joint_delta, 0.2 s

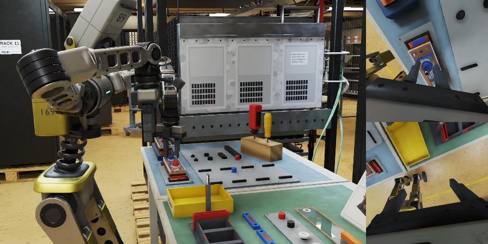R joints -8 105 32 134 -63 96 -129, 273 -296 231, 0 0 -100, 0 -100 0, 110. L joints 109 35 -123 126 -90 64 150, 327 123 54, 0 0 -100, 89 -45 0, 34. Torso joints 431. Base. Camera 339 -1243 424, 3 98 -17, 100 -3 -2

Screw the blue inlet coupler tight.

L497502503501498502632500 B500500500
